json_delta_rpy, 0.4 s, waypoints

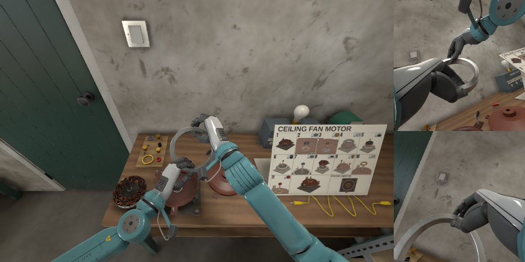R 514 4 294, 65 56 -51, 66 -7 75, 8, tips 16 33 124, 23 54 124, 4 56 125. L 426 19 182, 61 -61 -50, -60 6 -80, 8, tips 14 -32 124, 18 -55 125, 5 -56 125. Base. Head 0 43. Camera 137 0 631, 73 0 -68, 0 -100 0

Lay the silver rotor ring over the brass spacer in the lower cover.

{"right": {"position": {"x": 2.2, "y": 35.6, "z": -56.0}, "rotation": {"roll": 0.7, "pitch": 16.8, "yaw": -2.2}, "grip": 0.00, "thumb": {"thumb_x": 6.1, "thumb_y": 36.8, "thumb_z": -18.9}, "index": {"index_x": -3.0, "index_y": -18.4, "index_z": -7.8}, "middle": {"middle_x": 0.5, "middle_y": -3.4, "middle_z": -1.3}}, "left": {"position": {"x": -25.7, "y": 42.2, "z": -26.1}, "rotation": {"roll": 0.8, "pitch": 17.1, "yaw": -1.8}, "grip": 0.00, "thumb": {"thumb_x": 5.0, "thumb_y": -30.9, "thumb_z": -13.8}, "index": {"index_x": 2.0, "index_y": 20.3, "index_z": -9.6}, "middle": {"middle_x": -0.2, "middle_y": 11.6, "middle_z": -5.8}}, "head": {"pan": -0.1, "tilt": -0.1}}
